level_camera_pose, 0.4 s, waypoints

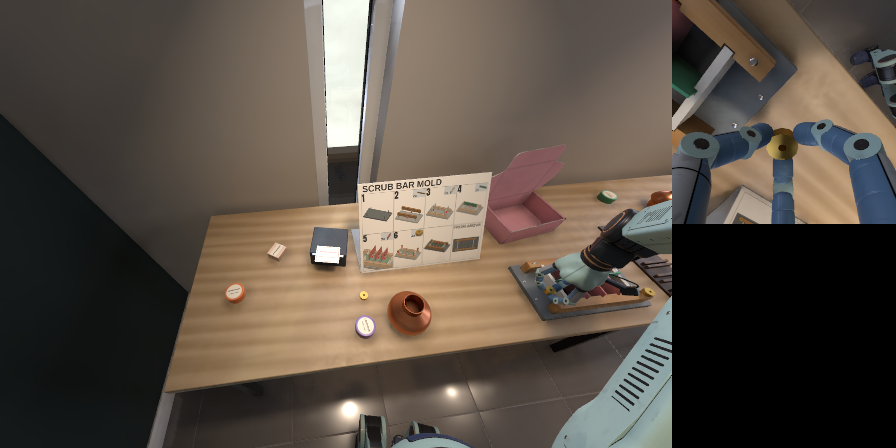R 584 633 297, -1 100 -1, -93 -1 -36, 21, tips 0 -19 146, 16 8 146, -16 8 146. Base. Head 8 50. Camera 747, 0 76 64, 100 0 0
R646658324499600499407499464021t500500500i500500500m500500500 B500500500 E500500

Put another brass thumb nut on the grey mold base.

R646658324499600499407499464005t500506497i496496498m505495497 B499491500
